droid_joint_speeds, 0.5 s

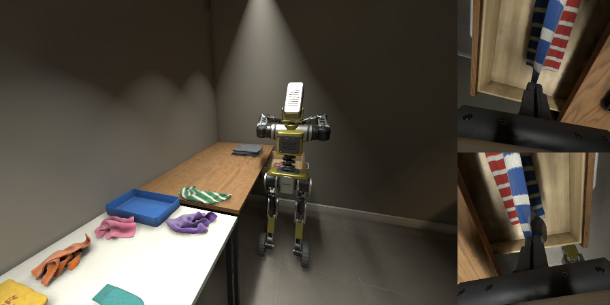R joints 103 5 -100 109 -80 77 -82, 301 51 932, 0 -1 -100, 6 -100 1, 2. L joints 103 11 -113 64 -69 77 51, 545 65 932, 0 -1 -100, -6 100 -1, 3. Torso joints 382. Base. Camera -1462 -58 1430, 89 34 -29, 35 -94 -3

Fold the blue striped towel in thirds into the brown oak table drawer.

[-0.17, -0.34, -0.11, -0.34, -0.12, -0.09, 0.02, 1.00, -0.07, 0.23, -0.14, 0.17, -0.06, -0.19, -0.08, 1.00, 0.002, 0.000, 0.000, 0.000]
